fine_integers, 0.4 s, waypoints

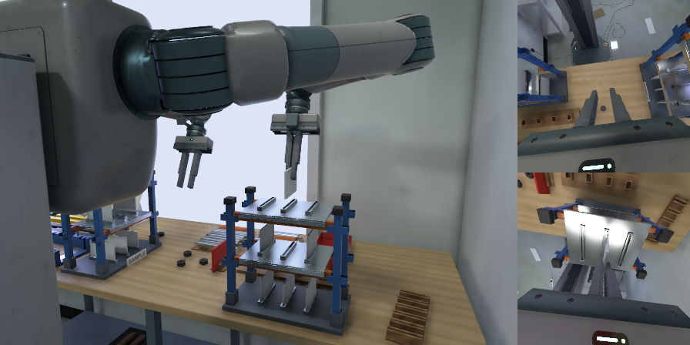R 518 -256 1180, -34 -1 -94, 0 -100 1, 4. L 617 139 1109, -43 0 -90, -1 100 1, 30. Base. Camera -373 -507 1342, 92 35 -17, 36 -93 0
51834,-25617,117964,30865,46,-5438,373,61745,13930,110868,115,-27010,-54,2954,0,0,0

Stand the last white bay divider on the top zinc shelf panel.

51691,-25244,116764,30920,-84,-5455,23,61756,13918,110861,175,-26999,10,2954,43,-59,-1
